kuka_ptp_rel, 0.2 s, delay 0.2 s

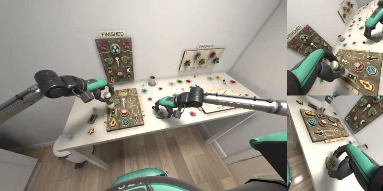R joints 63 80 -84 130 56 -40 25, 388 -194 37, -1 1 -100, 81 59 0, 53, tips 15 13 124, 24 81 126, 7 81 125, -9 40 66, -22 39 60. L joints 53 56 -52 125 56 -59 23, 460 84 155, 14 -12 -98, -75 64 -19, 28, tips 14 -25 124, 24 -68 125, 6 -69 125, -10 -43 56, -22 -42 51. Torso joints 302. Base. Head -12 42. Camera 111 -17 498, 68 -15 -72, -21 -98 1

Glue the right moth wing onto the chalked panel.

R: PTP_REL {A1 -0.92, A2 -0.89, A3 -0.57, A4 -1.43, A5 0.43, A6 1.37, A7 -2.57}
R: GRIP(53.0)
L: PTP_REL {A1 -0.02, A2 0.06, A3 0.02, A4 0.11, A5 -0.03, A6 -0.01, A7 0.06}
L: GRIP(12.9)
